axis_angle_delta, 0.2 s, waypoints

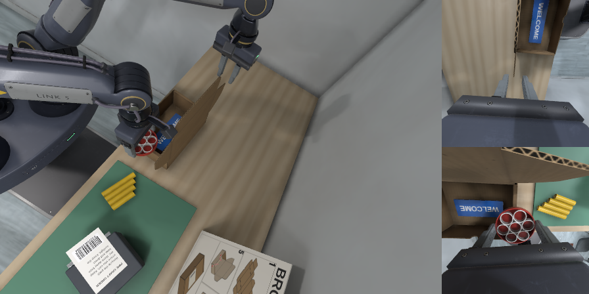R 444 127 901, 0 -1 -100, 10 -100 1, 85. L 541 396 1012, 0 -4 -100, -100 4 0, 29. Base. Camera 651 -56 1461, -2 47 -88, 84 48 24

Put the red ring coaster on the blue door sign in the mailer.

right position: 0.6 5.1 -0.1; rotation: 0.14 -0.10 -0.98 3.6; gripper: 7.5
left position: 0.0 0.0 0.0
base: 0.0 0.0 0.0
